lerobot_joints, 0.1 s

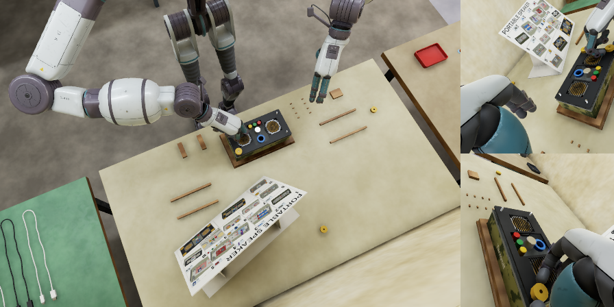R joints 45 58 -70 130 35 -52 31, 457 -95 74, 4 4 -100, 71 70 6, 13, tips 23 34 133, 28 81 135, 9 55 90. L joints 14 66 -18 138 56 -66 17, 445 243 192, 1 1 -100, -81 58 0, 119, tips 21 14 152, 29 -129 154, 6 -130 155. Torso joints 568. Base. Camera 861 -262 1185, -29 12 -95, 41 91 -1
{"right_j1.pos": 45.4, "right_j2.pos": 57.7, "right_j3.pos": -69.6, "right_j4.pos": 130.4, "right_j5.pos": 35.0, "right_j6.pos": -52.0, "right_j7.pos": 30.9, "right_grip.pos": 11, "right_thumb_x.pos": 23.1, "right_thumb_y.pos": 33.9, "right_thumb_z.pos": 132.9, "right_index_x.pos": 28.4, "right_index_y.pos": 80.6, "right_index_z.pos": 135.5, "right_middle_x.pos": 8.8, "right_middle_y.pos": 54.6, "right_middle_z.pos": 90.0, "left_j1.pos": 14.2, "left_j2.pos": 66.1, "left_j3.pos": -17.8, "left_j4.pos": 138.2, "left_j5.pos": 56.3, "left_j6.pos": -65.8, "left_j7.pos": 16.6, "left_grip.pos": 100, "left_thumb_x.pos": 20.9, "left_thumb_y.pos": 14.4, "left_thumb_z.pos": 151.6, "left_index_x.pos": 29.4, "left_index_y.pos": -129.5, "left_index_z.pos": 153.6, "left_middle_x.pos": 5.7, "left_middle_y.pos": -130.4, "left_middle_z.pos": 154.5, "t1.pos": 568.1, "forward.pos": 0.0, "left.pos": 0.0, "turn_left.pos": 0.0}

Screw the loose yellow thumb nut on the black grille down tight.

{"right_j1.pos": 45.4, "right_j2.pos": 57.7, "right_j3.pos": -69.6, "right_j4.pos": 130.4, "right_j5.pos": 35.0, "right_j6.pos": -52.1, "right_j7.pos": 30.9, "right_grip.pos": 8, "right_thumb_x.pos": 9.1, "right_thumb_y.pos": 36.9, "right_thumb_z.pos": 132.9, "right_index_x.pos": 40.4, "right_index_y.pos": 75.6, "right_index_z.pos": 135.5, "right_middle_x.pos": 8.8, "right_middle_y.pos": 54.6, "right_middle_z.pos": 90.1, "left_j1.pos": 14.3, "left_j2.pos": 66.0, "left_j3.pos": -17.8, "left_j4.pos": 138.1, "left_j5.pos": 56.3, "left_j6.pos": -65.9, "left_j7.pos": 16.6, "left_grip.pos": 100, "left_thumb_x.pos": 21.0, "left_thumb_y.pos": 14.8, "left_thumb_z.pos": 151.8, "left_index_x.pos": 29.4, "left_index_y.pos": -129.6, "left_index_z.pos": 153.9, "left_middle_x.pos": 5.7, "left_middle_y.pos": -130.5, "left_middle_z.pos": 154.5, "t1.pos": 568.1, "forward.pos": 0.0, "left.pos": -0.1, "turn_left.pos": 0.0}
